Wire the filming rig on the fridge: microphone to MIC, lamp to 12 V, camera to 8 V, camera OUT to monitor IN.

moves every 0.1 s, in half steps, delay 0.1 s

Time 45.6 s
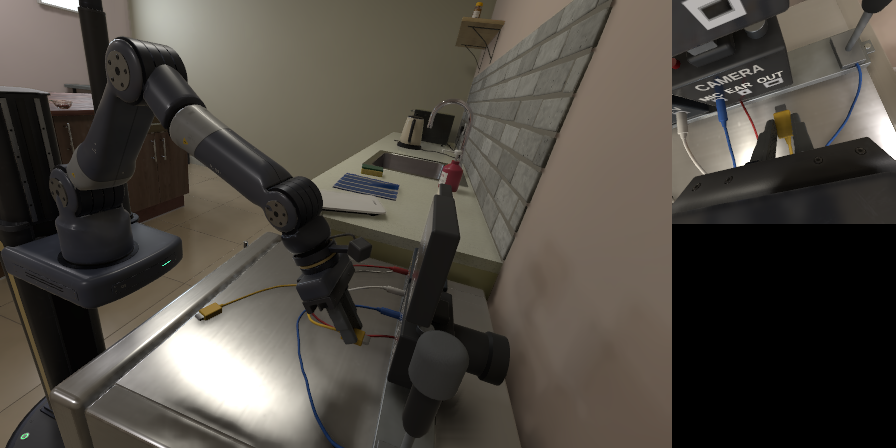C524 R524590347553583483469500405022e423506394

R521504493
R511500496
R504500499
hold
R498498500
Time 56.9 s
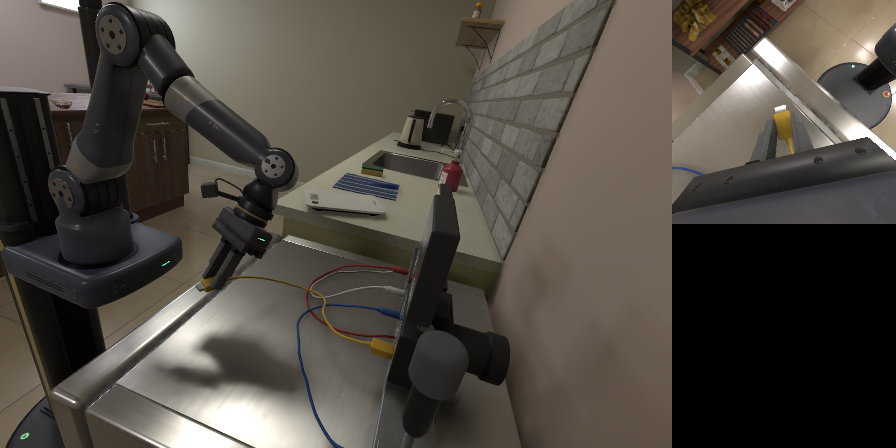C524 R458587367462585464431500573022e411494410

R537478485500462500500
R537482485500462498500
R537482485500462498500
R536484487500462500500
R536484487500462500500
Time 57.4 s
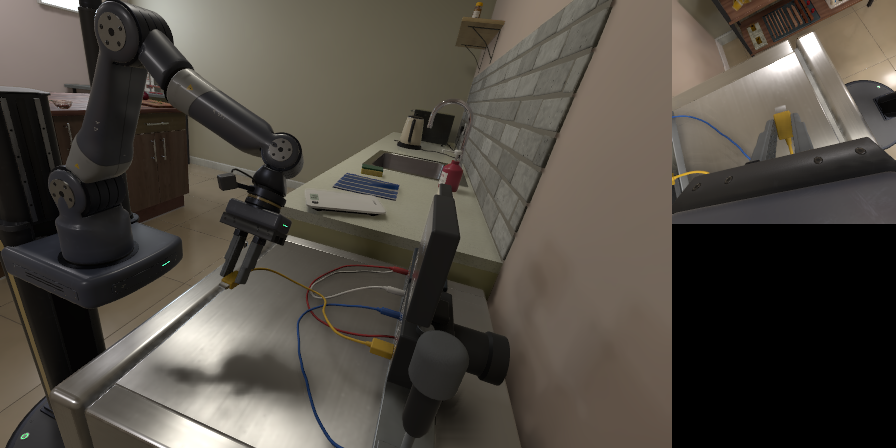C524 R469581363477585452410500544022e410493412

R537482485500462500500
R536482487500462500500
R536482487500462500500
R536482487500462498500
R536482487500462498500
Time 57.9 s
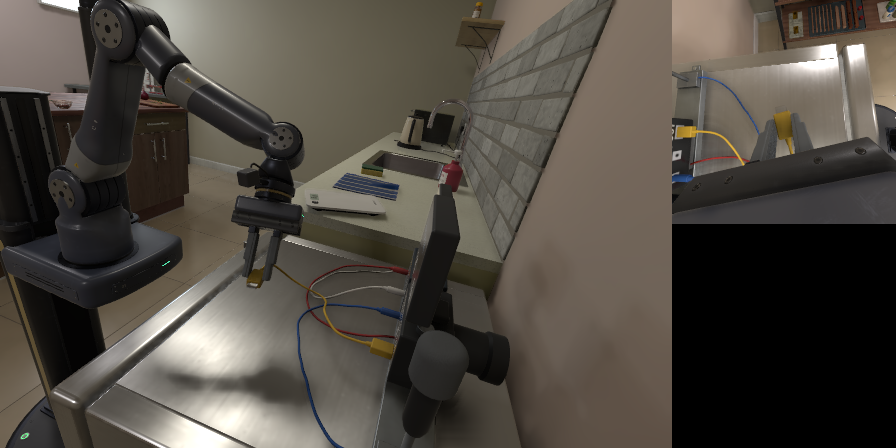C524 R480576359497585447400499505022e408492412

R536484489500462500500
R536484491500462500500
R536482489500462500500
R536482489500462500500
R536484489500462498500
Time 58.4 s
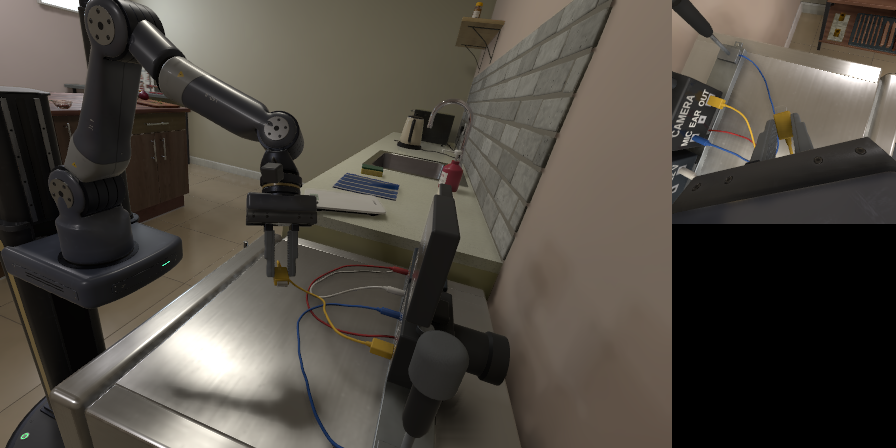C524 R491571356516584449405499469022e407491411

R538482491500462498500
R536480491500462500500
R536482491500462500500
R536484491500462500500
R536484491500462500500
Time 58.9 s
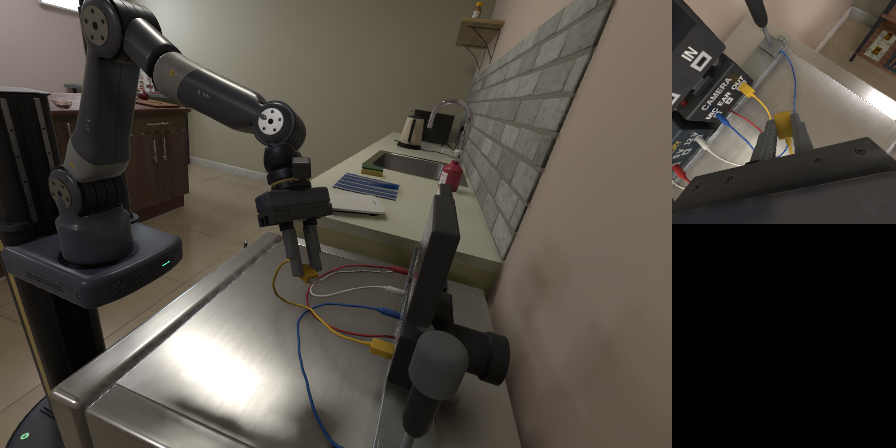C524 R500567354532584457420500440022e407492409

R533482493500462500500
R535480493500462498500
R536482491500462498500
R536484491500462500500
R538486491500464500500
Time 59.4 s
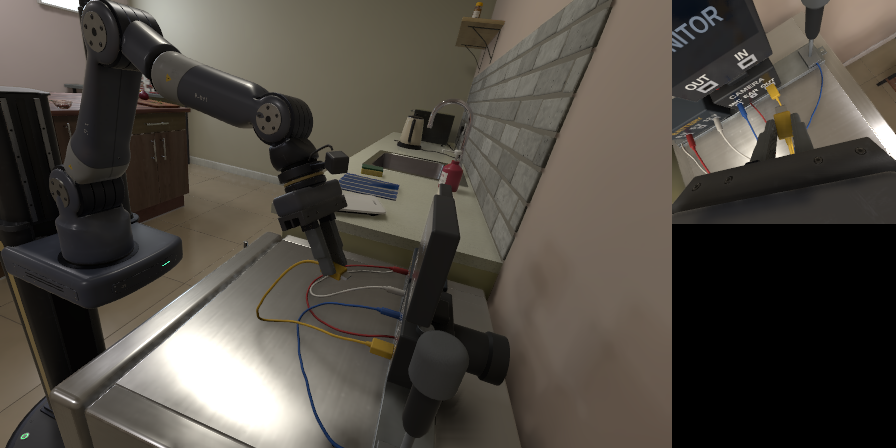C524 R512562352547584473450500414022e409494404

R540490490500470500500
R540498488500478500500
R542504488500486500500
R542510488
R534510491
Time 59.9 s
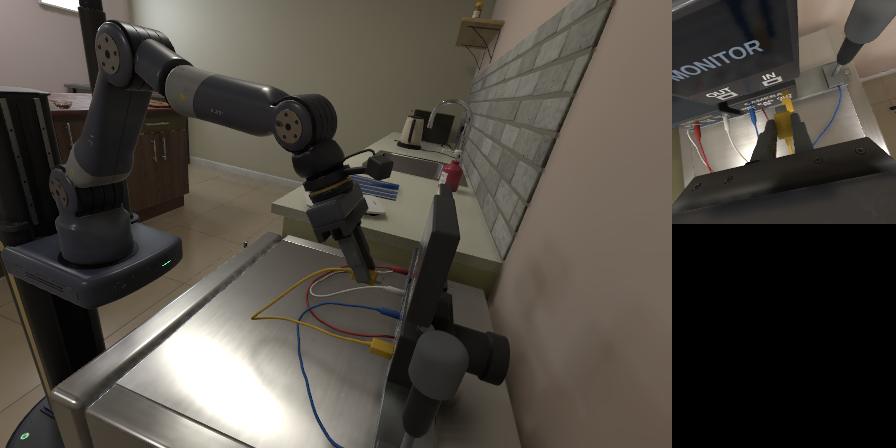C524 R524561349551585484470500405022e418501398

R521506493
R509500495
R502498498
hold
hold
hold
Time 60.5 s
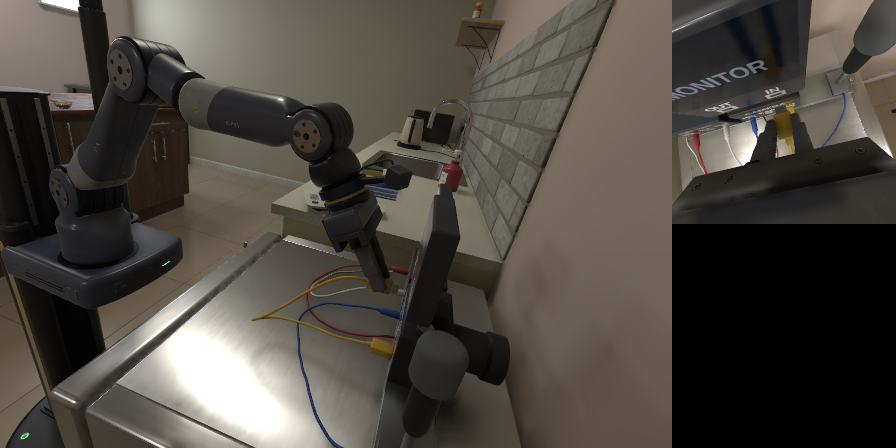C524 R528563347551584483470500405022e423506395

hold
R498498500
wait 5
R496498501
hold
R498498502
hold
hold
R506498499500498498500
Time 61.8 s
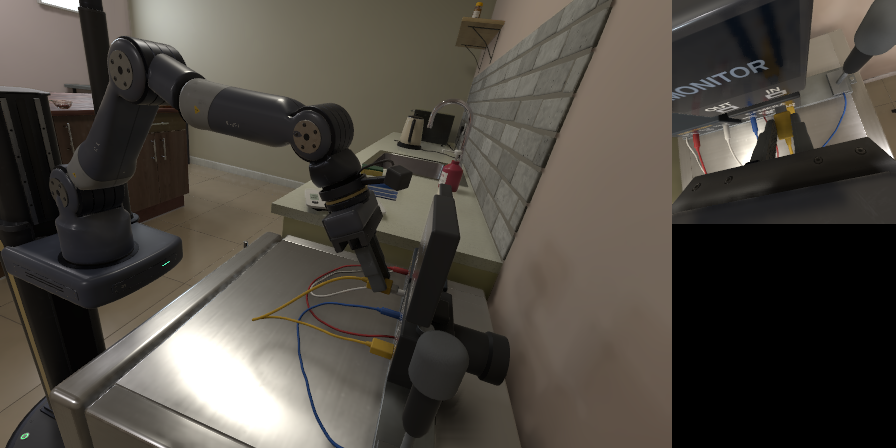C524 R528563348551584483470500405022e423506395

R515496496
R517498494
R517498494
R515498496
R513496496
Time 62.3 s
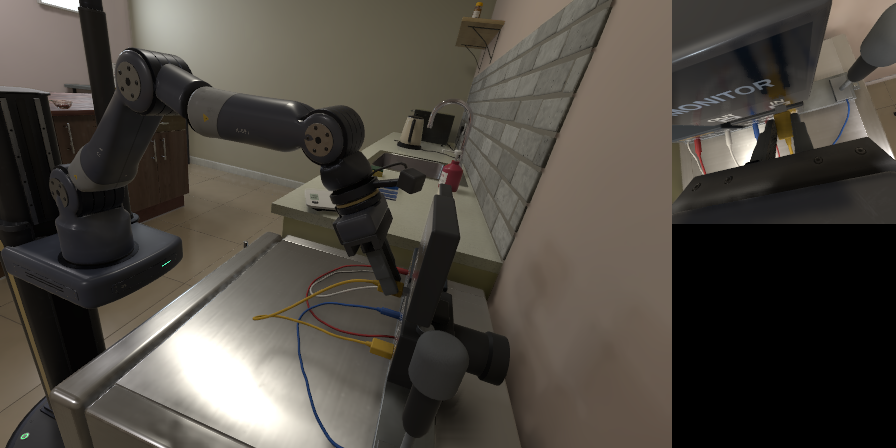C524 R533563346552584484470500404022e426510394

R509498497
R504498499498500498500
hold
hold
R509498497
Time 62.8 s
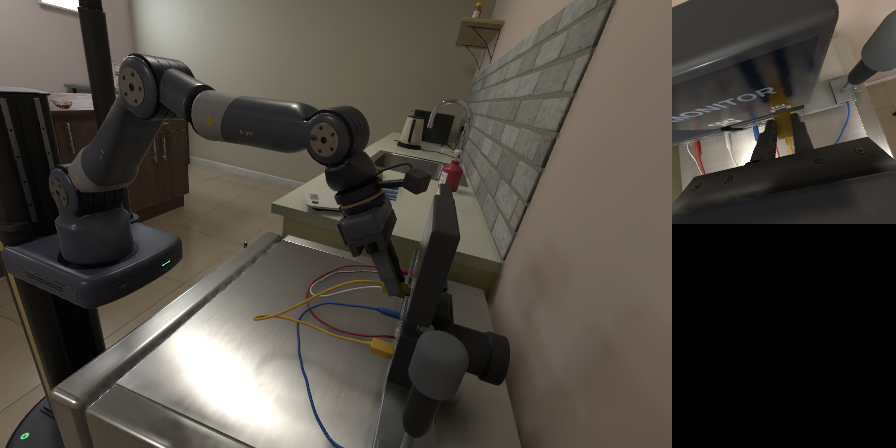C524 R534563346551584484470499405022e428511393

R515498496
R521498493
R521498493
R519498495
hold
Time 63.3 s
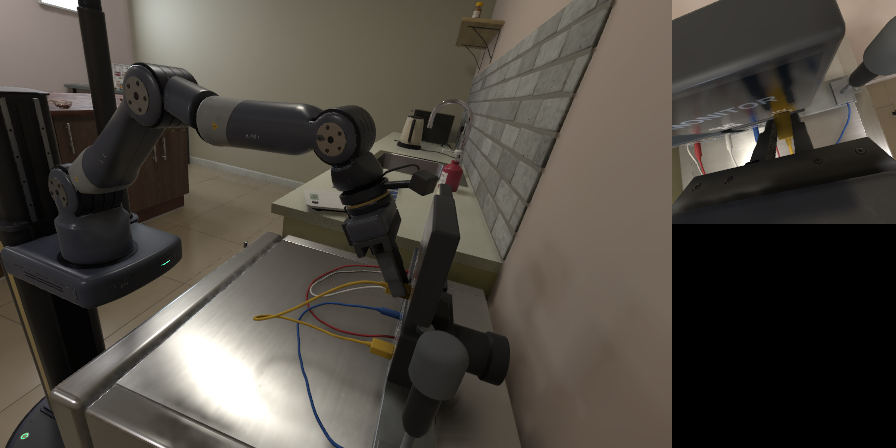C524 R535563346550585484470500405022e430514392

hold
R506498499
R496498501
R493498503
hold
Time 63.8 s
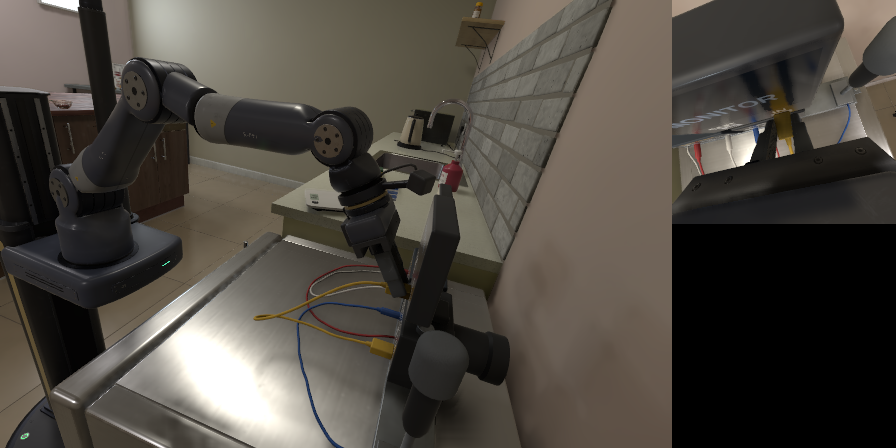C524 R535563346551584483470499405022e429513393

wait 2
R498498502
R500498500500500500528
hold
R500498500
hold
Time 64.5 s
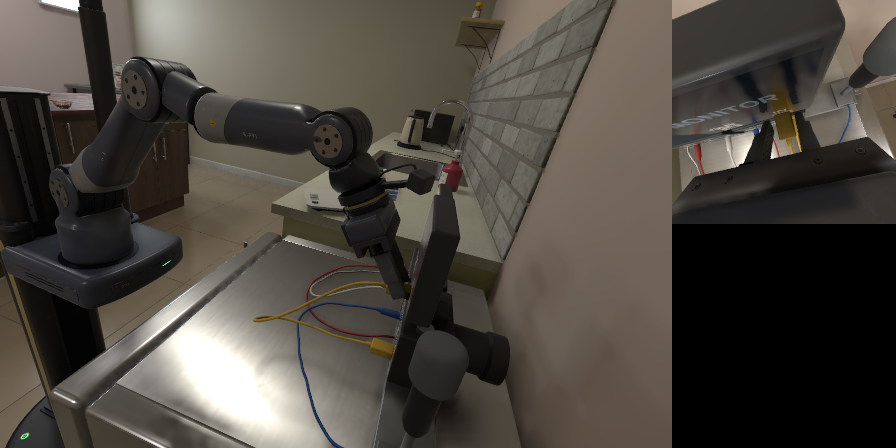C524 R535563346552584483470499405037e429512393

hold
hold
R498496502
R493490503
R487484504
R477472507
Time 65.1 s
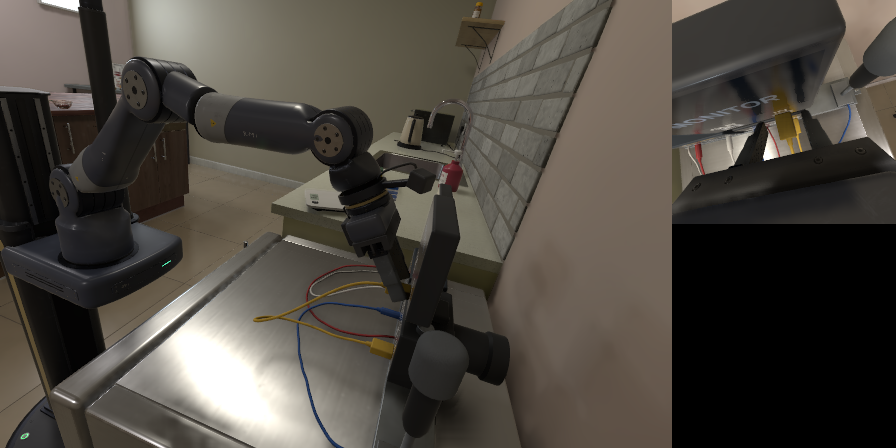C524 R535562346552584483470499405050e429512393

R466460509
R449456515
R437458519
R424462523
R419472526
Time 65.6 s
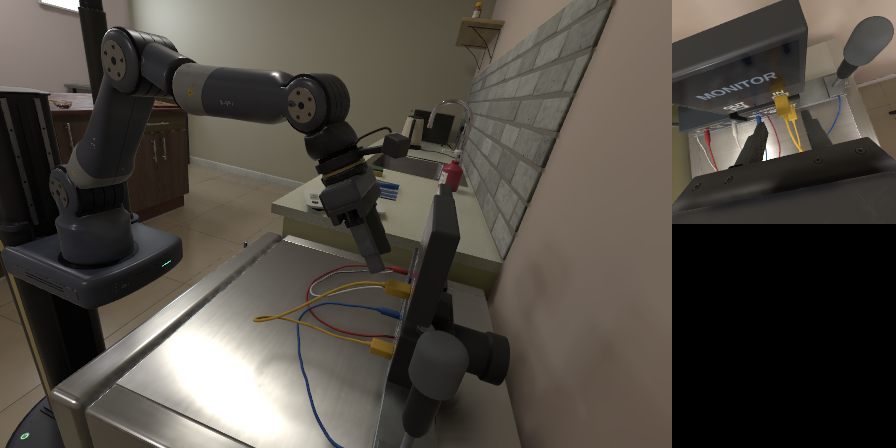C524 R524553349552584483470499405050e418502398

R426478523
R440484519
R460490512
R477494507
R490496502
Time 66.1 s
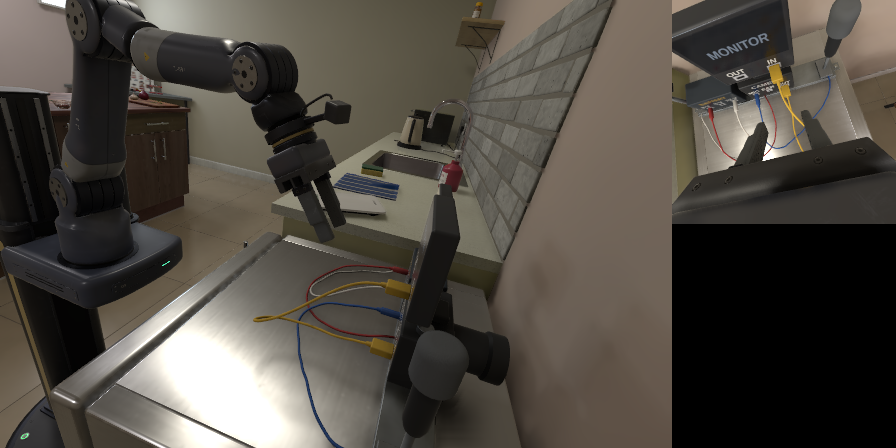C524 R508547354552583483470499405050e403491405

hold
hold
hold
hold
hold
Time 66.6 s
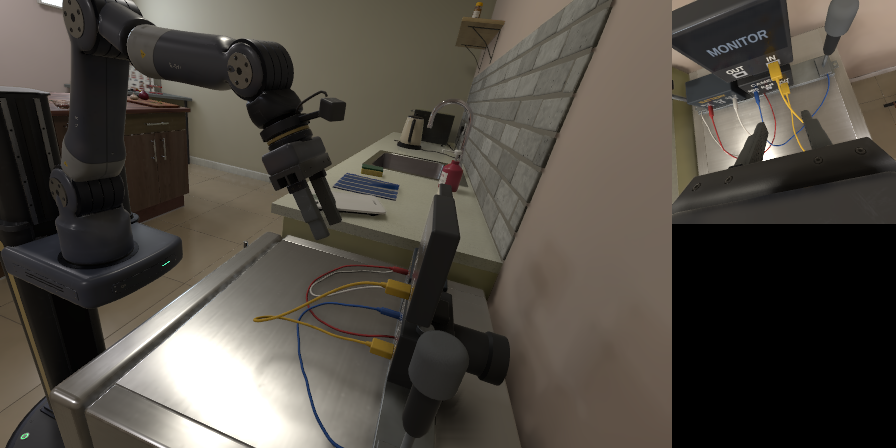C524 R506547355552584483470499405050e402490405

hold
hold
hold
hold
hold
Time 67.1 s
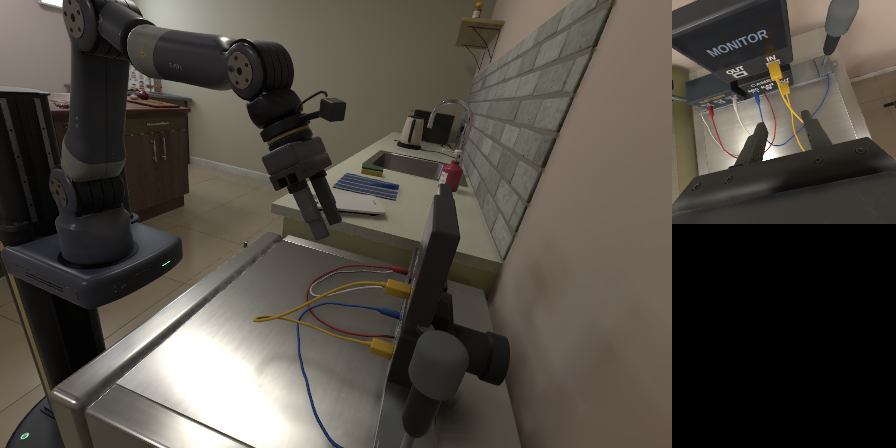C524 R506547355552584483470499405050e402490405

done
